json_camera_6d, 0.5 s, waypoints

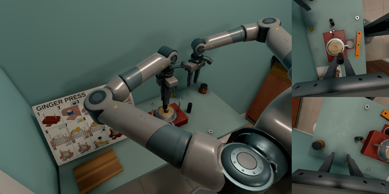R 304 -92 1099, 5 73 68, -80 44 -42, 50. L 101 16 877, 4 73 68, 42 61 -67, 25. Base. Camera 841, -4 -73 -68
{"right": {"position": [0.304, -0.092, 1.099], "rotation": [0.603, 0.523, -0.603, -0.796, 0.438, -0.417], "gripper": 0.050}, "left": {"position": [0.101, 0.016, 0.877], "rotation": [0.905, -0.319, 0.281, 0.423, 0.605, -0.674], "gripper": 0.025}, "base": [0.000, 0.000, 0.000]}

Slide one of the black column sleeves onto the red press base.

{"right": {"position": [0.304, -0.091, 1.099], "rotation": [0.603, 0.523, -0.603, -0.797, 0.439, -0.416], "gripper": 0.050}, "left": {"position": [0.022, 0.011, 0.865], "rotation": [0.905, -0.318, 0.285, 0.424, 0.605, -0.674], "gripper": 0.022}, "base": [0.000, 0.000, 0.000]}
